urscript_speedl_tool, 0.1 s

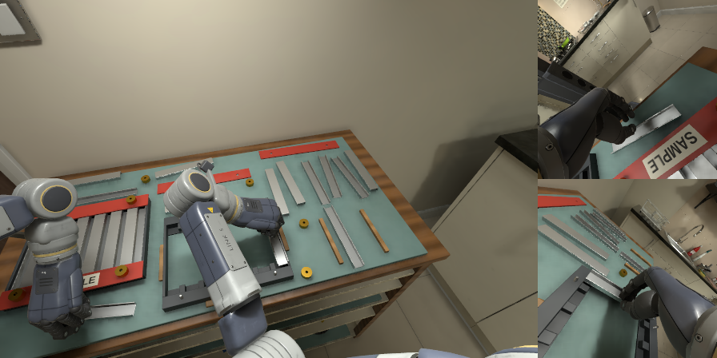R -5 539 349, 15 99 3, 96 -15 25, 0, tips 15 41 124, 24 53 125, 6 54 125, -10 42 56, -22 42 51. L -366 537 157, 1 100 -1, -10 1 100, 9, tips 15 -35 124, 24 -59 125, 7 -59 125, -10 -40 66, -21 -39 60. Base. Camera 1456, 0 72 69, 100 0 0

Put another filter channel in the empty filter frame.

speedl(in_tool([0.000, 0.004, 0.009, 0.04, -0.06, 0.02]), a=5) # right
rq_move(255) # right
set_thumb([0.000, 0.000, 0.000]) # right
set_index([0.000, 0.000, 0.000]) # right
set_middle([0.000, 0.000, 0.000]) # right
set_ring([0.000, 0.000, 0.000]) # right
set_little([0.000, 0.000, 0.000]) # right
speedl(in_tool([0.002, 0.006, 0.067, 0.00, 0.00, 0.00]), a=5) # left
rq_move(231) # left
set_thumb([0.000, 0.000, 0.000]) # left
set_index([0.000, 0.000, 0.000]) # left
set_middle([0.000, 0.000, 0.000]) # left
set_ring([0.000, 0.000, 0.000]) # left
set_little([0.000, 0.000, 0.000]) # left
set_base([0.000, 0.000, 0.00])
